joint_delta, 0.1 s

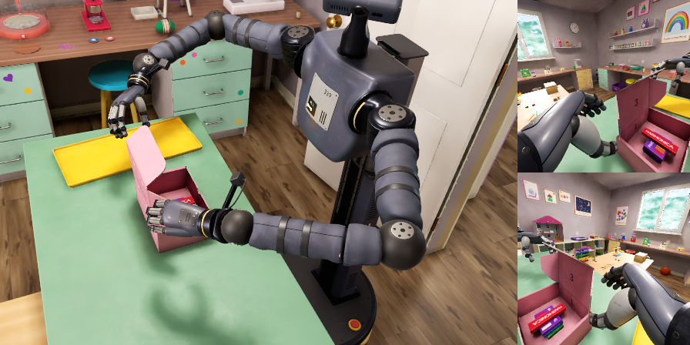R joints 76 65 -84 95 137 -29 -22, 586 -200 1053, 1 67 -74, 86 37 35, 64, tips 15 7 125, 21 86 126, 4 86 126, -12 87 122, -27 89 109. L joints 79 61 -88 100 123 -21 -5, 580 144 1048, 1 -67 -74, -87 36 -34, 63, tips 15 -8 124, 21 -86 126, 4 -86 125, -13 -87 122, -28 -89 109. Torso joints 724. Base. Camera 780 917 1853, -36 -67 -64, -91 42 7

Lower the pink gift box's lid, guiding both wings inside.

R408481615455589428333500t500500500i500500500m500500500r500500500l500500500 L392488635462628439278501t500501500i500500500m500500500r500500500l500500500 T499 B500500500
